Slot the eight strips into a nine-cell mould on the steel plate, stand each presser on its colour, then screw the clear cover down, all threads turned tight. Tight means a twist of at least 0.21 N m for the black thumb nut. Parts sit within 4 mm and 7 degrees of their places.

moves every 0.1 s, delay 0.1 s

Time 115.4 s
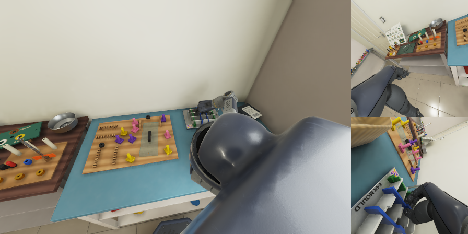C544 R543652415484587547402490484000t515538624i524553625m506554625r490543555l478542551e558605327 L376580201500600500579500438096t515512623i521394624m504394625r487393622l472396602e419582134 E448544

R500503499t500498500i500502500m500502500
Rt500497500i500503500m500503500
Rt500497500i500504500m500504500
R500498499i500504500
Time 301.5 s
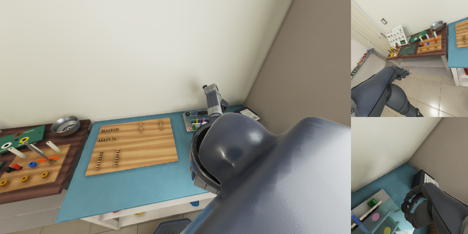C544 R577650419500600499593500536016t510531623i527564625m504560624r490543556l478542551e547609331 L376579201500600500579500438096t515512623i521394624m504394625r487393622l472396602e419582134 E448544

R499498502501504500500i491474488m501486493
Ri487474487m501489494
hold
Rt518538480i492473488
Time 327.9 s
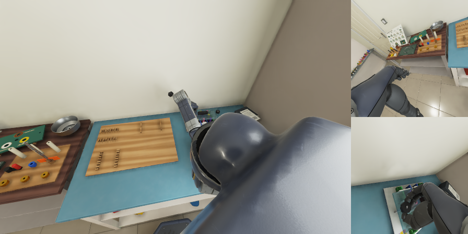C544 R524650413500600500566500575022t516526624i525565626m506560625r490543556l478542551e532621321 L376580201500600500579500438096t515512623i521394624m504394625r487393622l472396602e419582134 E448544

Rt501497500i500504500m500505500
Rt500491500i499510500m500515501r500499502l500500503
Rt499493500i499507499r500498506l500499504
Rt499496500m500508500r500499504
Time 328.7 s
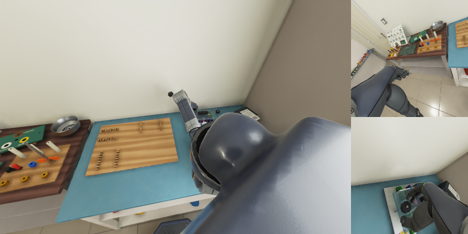C544 R523650412500600500567500575042t515518624i524575625m506575625r491539563l478539557e532621321 L376580201500600500579500438096t515512623i521394624m504394625r487393622l472396602e419582134 E448544

Rr499501501l500500502
Rr499501501
R501498500r500501501
R500492500
R499487500500499500500r500500501
R499487500500494500500
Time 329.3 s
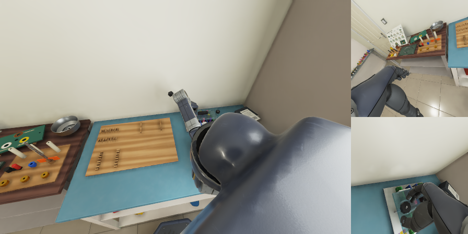C544 R523649412500600500567500575042t515518624i524575625m506575625r490540565l478539560e532621322 L376580201500600500579500438096t515512623i521394624m504394625r487393622l472396602e419582134 E448544

R500490500500488500500
R501492499500484500500
R501492499500483500500
R501492500500482500500
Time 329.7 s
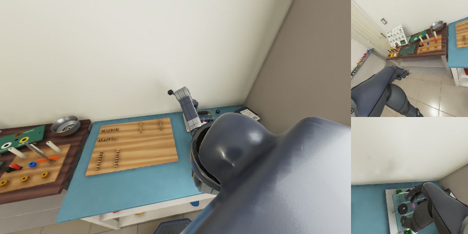C544 R523644413500600500554500584042t515518624i524575625m506575625r490540566l478539560e534621321 L376580201501600500579500438096t515512623i521394624m504394625r487393622l472396602e419582134 E448544

R500493500500481501500
R499495501500482501500
R499497501501482500500
R499501501501482500500
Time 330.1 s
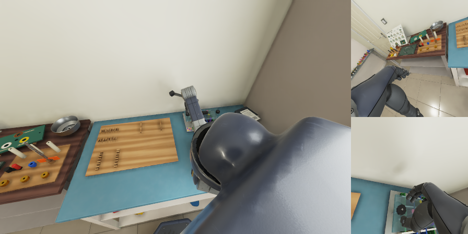C544 R523642413500600499528501596042t515518624i524575625m506575625r490540566l478539560e537622319 L376580201500600500579500438096t515512623i521394624m504394625r487393622l472396602e419582134 E448544

R499505500500481500500
R500506500500481500500e510499497
R501507500500483500500
R501509500500489500500
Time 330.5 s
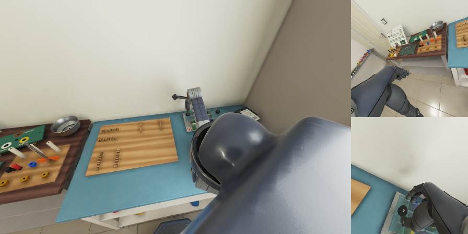C544 R522643413500600500500500600042t515518624i524575625m506575625r490540566l478539560e540622318 L376580201501600500579500438096t515512623i521394624m504394625r487393622l472396602e419582134 E448544

R500512499500494501500
R500513499
R501511499
R501507499
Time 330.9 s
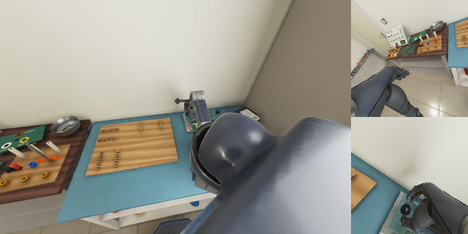C544 R522648414500600500488500599042t515518624i524575625m506575625r490540566l478539560e541623316 L376580201500600500579500438096t515512623i521394624m504394625r487393622l472396602e419582134 E448544

hold
hold
hold
R502499499t500504500i500499500m500499500
R503499499t501515498i499494500m500494499r500501498l501501498
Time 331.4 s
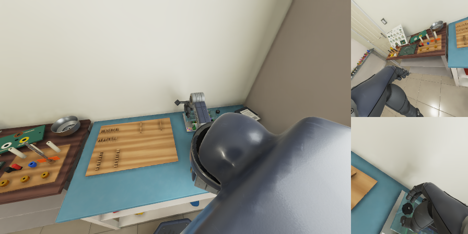C544 R522650413500600500488500599042t515518624i524575625m506575625r490540566l478539560e541623316 L376580201500600500579500438096t515512623i521394624m504394625r487393622l472396602e419582134 E448544

Rt500504500i500496500m500496500r500501500l501500500
Rt499502501i500496501m500496501r500500501
Rt499496501i500497501m500497501l500500501
Ri500496500m500496500
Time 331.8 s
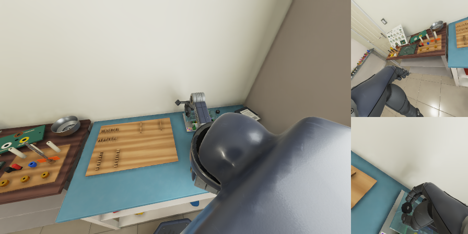C544 R523650413500600500488500599032t516524624i524571625m506571625r490540566l479539560e541624315 L376580201500600500579500438096t515512623i521394624m504394625r487393622l472396602e419582134 E448544

Ri500494500m500495500
Ri500494500m500495500
Ri500494500m500495500
Ri500499500m500495500
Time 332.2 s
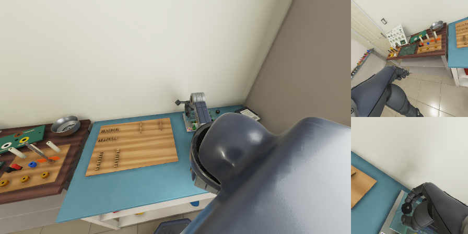C544 R523650413500600500488500599028t515521625i524564626m506564626r490540566l479539560e541623315 L376580201500600500579500438096t515512623i521394624m504394625r487393622l472396602e419582134 E448544

Rt501508499i500495499m500497499r500500499
Rt502523494i498488496m500491496r500500497l500500498
Rt504536487i497481493m499485492
Rt504539483i496478491m499481490r500500497l501500497
R500499499500504500500r500500497
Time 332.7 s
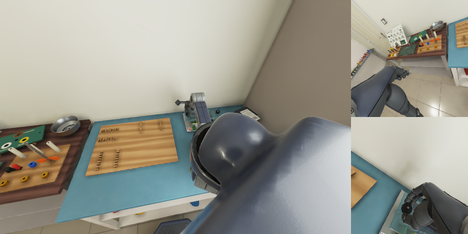C544 R523650413500600500488500599021t515526624i524563626m506562625r490540564l479539558e541623315 L376580201500600500579500438096t515512623i521394624m504394625r487393622l472396602e419582134 E448544

R501499499500510500500t504539483i497475490m500481491r500500497l501501497
R501499499500516500500t503532487i498479492m501484493r500500497
R500499499500521500500t503527490i495482493m502487494r500500497l500500498
R499499499500523500500t505532488i492482493m502486494r500501497l500500498
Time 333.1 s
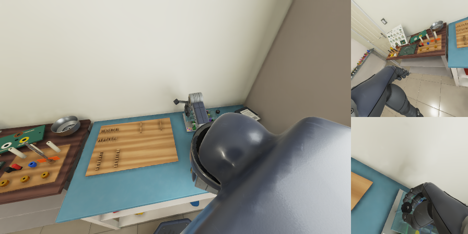C544 R523650413500600500503500600018t514527624i529561625m504560624r490540561l479540555e539624315 L376580201500600500579500438096t515512623i521394624m504394625r487393622l472396602e419582134 E448544

R500499498500523500500t508535485i495479491m500483491l500500498
R500499498500523500500t511539483i495478491m499480490r500501498l500501498
R500499498500523500500m498479489
R500499498500523500500t515538483i492480491m497478489r499501499l500501499e493494511
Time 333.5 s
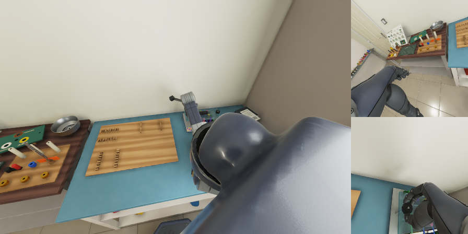C544 R523650413500600500537500593018t508528623i528559625m508563625r490541558l479540553e535624317 L376580201500600500579500438096t515512623i521394624m504394625r487393622l472396602e419582134 E448544

R500499498499523500500m497477488l500501499
R501499499499523500500t519536483i492480490r500501499
R501499498499523500500
R500499498499519500500t521538482i494478490r500501499
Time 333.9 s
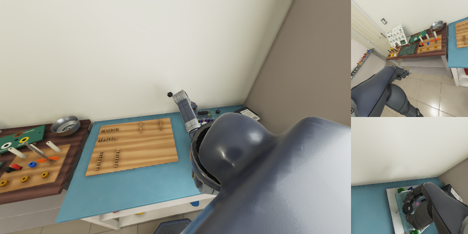C544 R522650413500600501566500575017t505529623i526560625m507564625r490542556l478542551e531621321 L376580201500600500579500438096t515512623i521394624m504394625r487393622l472396602e419582134 E448544

R500499498499514500500
Rt523538482
R500499498500503500500
Rt522539481i494477489
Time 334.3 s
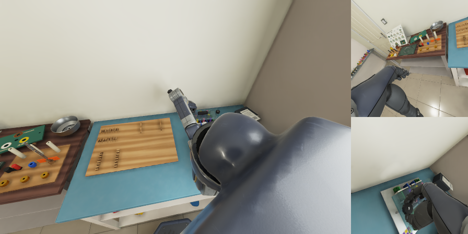C544 R522650413500600500579500561018t507528623i525560626m508564625r490543556l478542551e528619325 L376580201500600500579500438096t515512623i521394624m504394625r487393622l472396602e419582134 E448544

hold
Rt515530489i493481492m498482492
Rt504511497i492493497m499495498
Rt497499500i496502501m500502501
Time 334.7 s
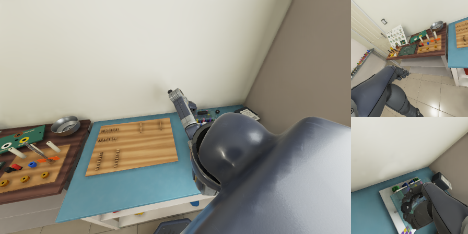C544 R523650413500600500580500560017t512528624i531559625m508562625r490543556l478542551e528619325 L376580201500600500579500438096t515512623i521394624m504394625r487393622l472396602e419582135 E448544

Rt499498500i499502500m500503500
Rt501497500i499504500m500503500
Rt501496499i499504499m500503499
Rt503491500i499513499m500511499r500500503l501498502
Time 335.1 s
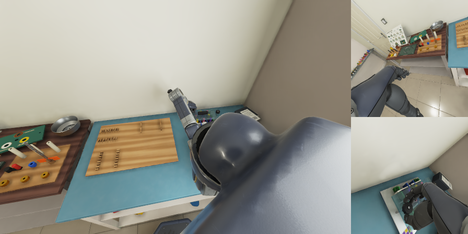C544 R522650413500600500580500560023t508526624i528562626m508567626r490543556l478542551e528619325 L376580201501600500579500438096t515512623i521394624m504394625r487393622l472396602e419582134 E448544

Rt504493500i497514499m499512499r500499504l501497503
Rt504496501i497509500m499506500r500498507l500498505
Rt503499501i498502501m499499501r500499504
Rr500500504l500500503
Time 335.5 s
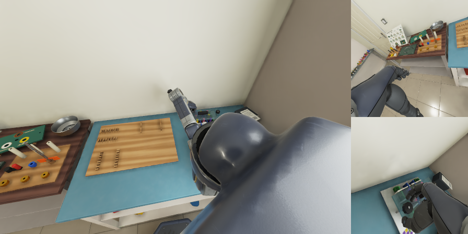C544 R522650413500600500580500560044t512518624i525576625m507578625r490542559l479539554e528619325 L376580201500600500579500438096t515512623i521394624m504394625r487393622l472396602e419582134 E448544

Ri499498500m500498500r500500502
Rr500500502l501500502
Rr500500502
Rl500500502
R501499499500499500500r500499501
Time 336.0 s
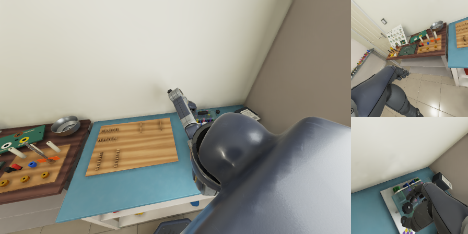C544 R522650413500600500580500560042t514518624i523575625m507575625r490541565l479539558e528619325 L376580201500600500579500438096t515512623i521394624m504394625r487393622l472396602e419582134 E448544

R501499499500494500500l500500501
R501500499500488500500
R501500499500481500500
R500499499500475500500
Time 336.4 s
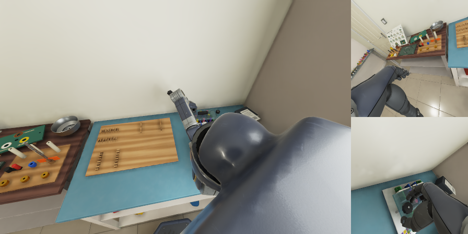C544 R522650413500600500572500570042t514518624i523575625m507575625r490540566l478539560e529620323 L376580201501600500579500438096t515512623i521394624m504394625r487393622l472396602e419582134 E448544

R501499500500472500500
R501500500500472500500e514506488
R501500499500473501500
R501499499500473501500
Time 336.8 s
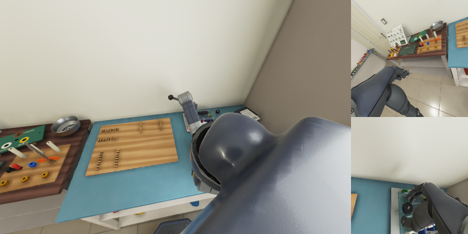C544 R522650413501600500542500591042t514518624i523575625m507575625r490540566l478539560e534623318 L376580201500600500579500438096t515512623i521394624m504394625r487393622l472396602e419582134 E448544

R501499500500472500500
R501500500500472500500
R501500499500473500500
R501499499501473500500
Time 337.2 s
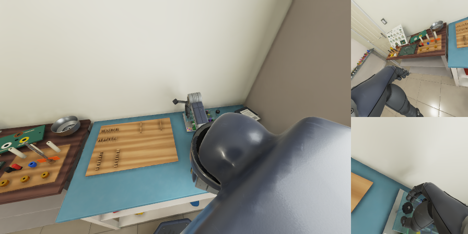C544 R522650413500600499496501600042t514518624i523575625m507575625r490540566l478539560e539624315 L376580201501600500579500438096t515512623i521394624m504394625r487393622l472396602e419582134 E448544

R501499499500472500500
R501499500500473500500e514491508
R500499500500478501500
R501500499500484501500
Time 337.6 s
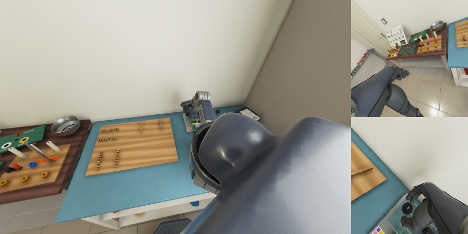C544 R522650413500600500457500590042t514518624i523575625m507575625r490540566l478539560e544621317 L376580201500600500579500438096t515512623i521394624m504394625r487393622l472396602e419582134 E448544

R501499499500492500500
hold
hold
hold
R501500500t501505500i500498500m499498500
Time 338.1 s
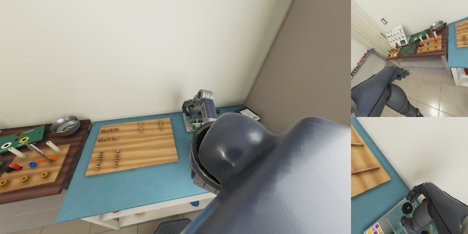C544 R522650413500600500447500585042t514518624i523575625m507575625r490540566l478539560e546620319 L376579201500600500579500438096t515512623i521394624m504394625r487393622l472396602e419582134 E448544

Rt502516497i500493499m499493498r500500498l501501498
R501500500t500505500i500495500m500495500r500500501l501500500
Rt500503500i500496500m500496500r500500501
Rt499496501i500497501m500497501l500500501
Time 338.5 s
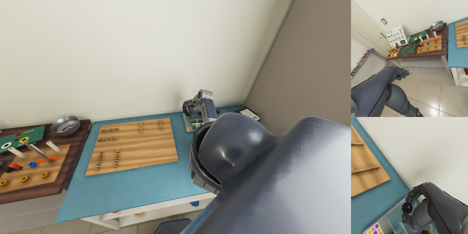C544 R522650413500600500448500585029t515525624i523570625m506570625r490540566l479539559e545620319 L376579201500600500579500438096t515512623i521394624m504394625r487393622l472396602e419582134 E448544

Rt500497500i500496500m500496500
Ri500495500m500495500
Ri500494500m500495500
Ri501500500m500495500
Rt501514498i499494498m500495498r500500499l500500499
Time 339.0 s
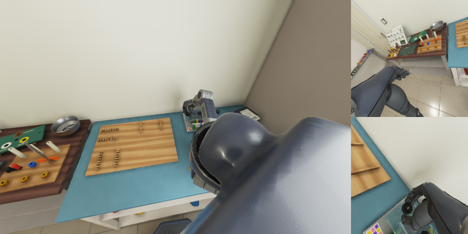C544 R522650413500600500448500585028t515522624i523565626m506565625r490540566l479539560e545620319 L376579201500600500579500438096t515512623i521394624m504394625r487393622l472396602e419582134 E448544

Rt502529491i498487495m499488494r500500497l500500497
Rt504540483i497480492m499482490
Rt503531488i498484494m499486493r500500497l501500497
Rt502525491i498486495m500488494r500500497
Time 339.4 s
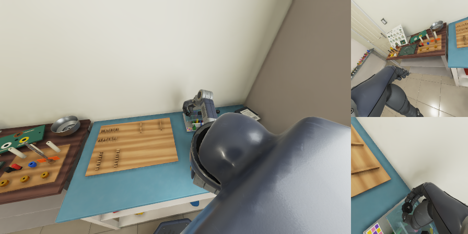C544 R522650413500600500448500585021t516527624i524564625m506563625r490540564l479539557e545620319 L376579201500600500579500438096t515512623i521394624m504394625r487393622l472396602e419582134 E448544

R501499500500504500500r500500497l501501498
R501499499500509500500r500500497l500500498
R501499499501515500500
R501499499501520500500r500501497l500500498
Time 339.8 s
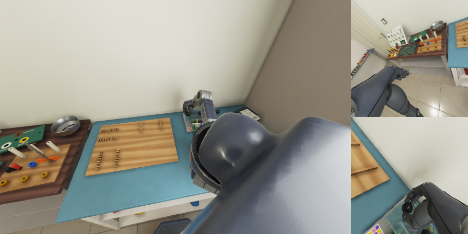C544 R522650413500600499451500587021t515527624i524563625m506563625r490540561l479540555e545620318 L376579201500600500579500438096t515512623i521394624m504394625r487393622l472396602e419582134 E448544

R501499499500522500500t505527490i497486495m500486494l500501498
R501499500500522500500t508530488i497484494m499484492
R502499500500522500500t510534486i497483493m499481491r499501498l500501499
R502499499500521500500t513535484i496483493m498480490l500501499
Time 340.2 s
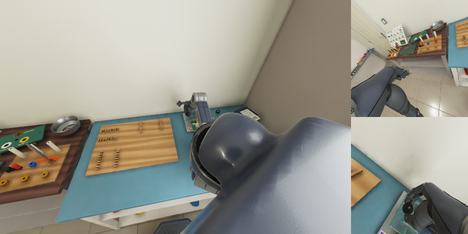C544 R522650413500600500483500598020t509528623i524562625m507565625r490541558l479540552e541623315 L376580201501600500579500438096t515512623i521394624m504394625r487393622l472396602e419582134 E448544

R503499499500516500500t515535484r500501499
R503499499500511500500t517535484m498479490r500502499l500501499
R501499499500500500500
R501499499500496500500t519535484
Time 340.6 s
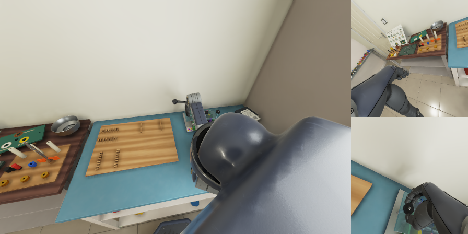C544 R522650413500600501506500600019t506529623i524561624m505565625r490542556l478542551e539625315 L376580201501600500579500438096t515512623i521394624m504394625r487393622l472396602e420582134 E448544

hold
hold
Rt518536483i497482493
Rt517534486i497484494m499481491
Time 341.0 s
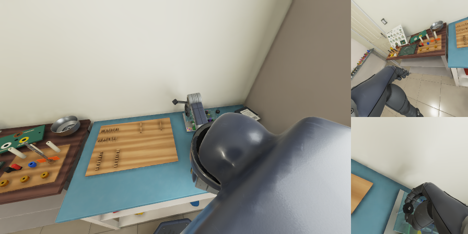C544 R522650413499600501502499600020t508529623i524562624m506565625r490543556l478542551e539625315 L376579201500600500579500438096t515512623i521394624m504394625r487393622l472396602e419582134 E448544

Rt508516496i499493498m500491497
Rt500499500i499500500m501500500
Rt500498500i500502500m500502500
Rt501497500i499503500m500503500
Rt501497500i500504500m500503500
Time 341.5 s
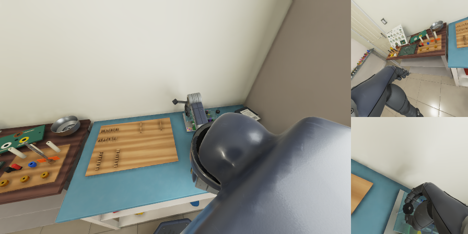C544 R522650413499600501502499600024t507526623i524563625m506567625r490543556l478542551e539624315 L376579201501600500579500438096t515512623i521394624m504394625r487393622l472396602e419582134 E448544

Rt503491500i500510500m500508500r500499502l500499501
Rt505493501i500511500r500498506l501498505
Rt505495501i500507500r500499504l500498504
Rt504499501r500497504l501498504
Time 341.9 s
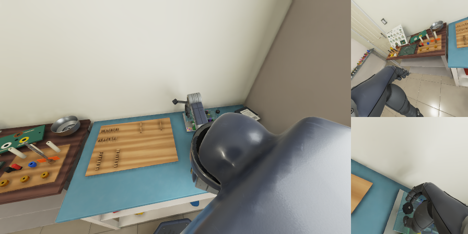C544 R522650413500600500502500600039t510519623i524573625m506574625r490542558l478541552e539624315 L376579201500600500579500438096t515512623i521394624m504394625r487393622l472396602e419582134 E448544

Rr500498504l501498503
Rl501499503
Rt501500500
Rr500500502l500500501
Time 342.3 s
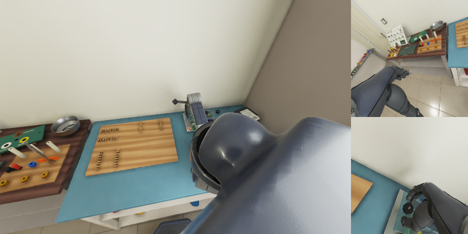C544 R522650413500600500502500600042t514518624i524576625m506575625r490539564l479538558e539624315 L376579201500600500579500438096t515512623i521394624m504394625r487393622l472396602e419582134 E448544

Rl500500501
Rr500501501
R501494499r500501501l500501501
R501487499
R500475499
R499463496
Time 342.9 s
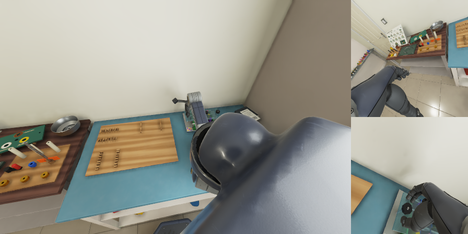C544 R522648413500600500502500600042t515518624i524576625m506575625r490540566l478539559e539624315 L376579201500600500579500438096t515512623i521394624m504394625r487393622l472396602e419582134 E448544

R496460485
R491464471
R488472463
R488480461e500507488
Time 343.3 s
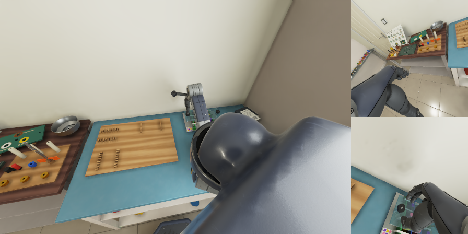C544 R520632406500600501502499600042t515518624i524576625m506575625r490540566l478539560e539623317 L376579201500600500579500438096t515512623i521394624m504394625r487393622l472396602e419582134 E448544

R490488467
R494493477
R497497488
R499499495
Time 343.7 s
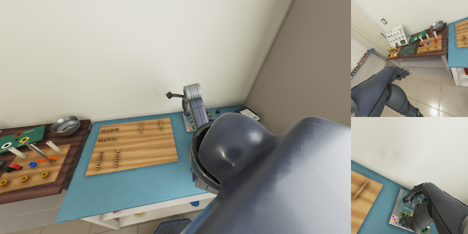C544 R515626393500600501502499600042t515518624i524576625m506575625r490540566l478539560e538626313 L376580201500600500579500438096t515512623i521394624m504394625r487393622l472396602e419582134 E448544

R500500499
hold
hold
hold
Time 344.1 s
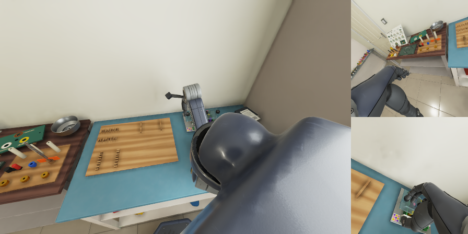C544 R515626392500600501502499600042t515518624i524576625m506575625r490540566l478539560e538626312 L376580201500600500579500438096t515512623i521394624m504394625r487393622l472396602e419582134 E448544

hold
hold
hold
hold
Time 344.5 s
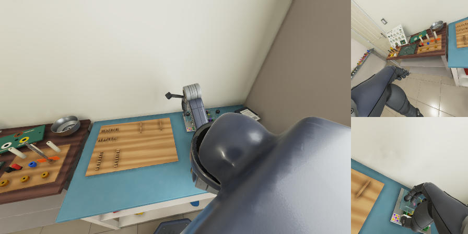C544 R515626392500600500502500600042t515518624i524576625m506575625r490540566l478539560e538626312 L376580201500600500579500438096t515512623i521394624m504394625r487393622l472396602e419582134 E448544

hold
hold
hold
hold
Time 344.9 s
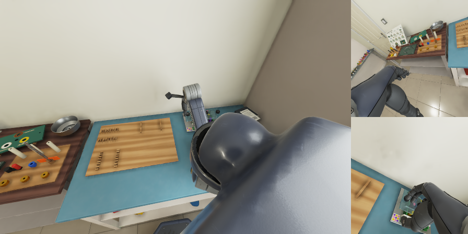C544 R515626392500600500502500600042t515518624i524576625m506575625r490540566l478539560e538626312 L376580201500600500579500438096t515512623i521394624m504394625r487393622l472396602e419582134 E448544

done
